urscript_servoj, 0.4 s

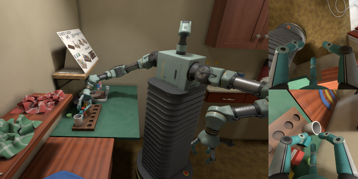R joints 46 51 -46 76 114 -54 28, 640 -304 920, 55 59 -59, 83 -38 40, 35, tips 0 -26 147, 22 13 147, -22 13 147. L joints 25 97 -53 138 95 -79 -50, 245 416 905, 0 0 -100, 50 87 0, 60, tips 0 38 146, 33 -19 146, -33 -19 146. Torso joints 410. Base. Camera 857 648 1511, -52 -74 -43, -82 57 4
servoj([0.7987, 0.8924, -0.8069, 1.3280, 1.9880, -0.9507, 0.4810]) # right
rq_move(192) # right
set_thumb([0.000, -0.026, 0.147]) # right
set_index([0.022, 0.013, 0.147]) # right
set_middle([-0.022, 0.013, 0.147]) # right
servoj([0.4314, 1.6854, -0.9198, 2.4087, 1.6584, -1.3835, -0.8723]) # left
rq_move(148) # left
set_thumb([0.000, 0.038, 0.146]) # left
set_index([0.033, -0.019, 0.146]) # left
set_middle([-0.033, -0.019, 0.146]) # left
set_torso([0.410])
set_base([0.000, 0.000, 0.0000])

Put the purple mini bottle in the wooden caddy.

servoj([0.7106, 1.0104, -0.8810, 1.7209, 1.2605, -0.7304, 1.3341]) # right
rq_move(191) # right
set_thumb([0.000, -0.027, 0.147]) # right
set_index([0.023, 0.013, 0.147]) # right
set_middle([-0.023, 0.013, 0.147]) # right
servoj([0.4316, 1.6839, -0.9190, 2.4075, 1.6595, -1.3851, -0.8724]) # left
set_base([0.000, 0.000, 0.0001])
